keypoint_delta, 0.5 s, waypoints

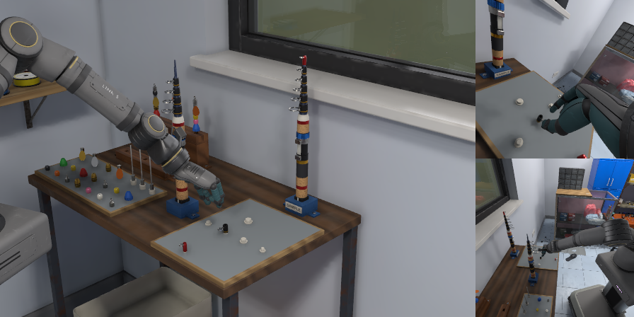R -66 658 1344, 21 93 30, 82 0 -58, 9, tips 13 24 105, 13 54 105, 5 37 62. Base. Camera 748, -1 38 92, 100 2 0

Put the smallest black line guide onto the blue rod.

R523549499499499505506499499t500500500i500501501m500500499 B500500500
